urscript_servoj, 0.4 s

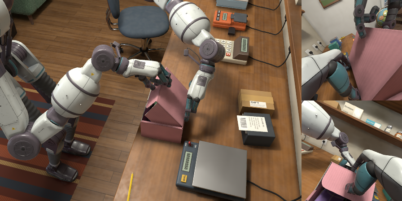R joints 38 18 -30 131 -2 -77 37, 648 -20 968, 41 19 -89, 90 5 43, 30, tips 21 22 153, 22 91 155, 9 54 93. L joints 96 28 -88 71 118 -56 -57, 772 -5 853, -13 -11 -98, -6 99 -11, 65, tips 21 0 153, 21 -116 155, 9 -54 93. Torso joints 477. Base. Camera 835 -764 1743, -19 63 -75, 96 29 0
servoj([0.6672, 0.3131, -0.5313, 2.2910, -0.0431, -1.3356, 0.6513]) # right
rq_move(190) # right
set_thumb([0.021, 0.022, 0.153]) # right
set_index([0.022, 0.091, 0.155]) # right
set_middle([0.009, 0.054, 0.093]) # right
servoj([1.6671, 0.4951, -1.5371, 1.2366, 2.0665, -0.9820, -1.0007]) # left
rq_move(115) # left
set_thumb([0.021, 0.000, 0.153]) # left
set_index([0.021, -0.116, 0.155]) # left
set_middle([0.009, -0.054, 0.093]) # left
set_torso([0.477])
set_base([0.000, 0.000, 0.0000])

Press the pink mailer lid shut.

servoj([0.5568, 0.3414, -0.5512, 2.3000, -0.2034, -1.1148, 0.6947]) # right
rq_move(210) # right
set_thumb([0.022, 0.028, 0.153]) # right
set_index([0.023, 0.085, 0.154]) # right
set_middle([0.009, 0.054, 0.086]) # right
rq_move(114) # left
set_thumb([0.023, 0.001, 0.153]) # left
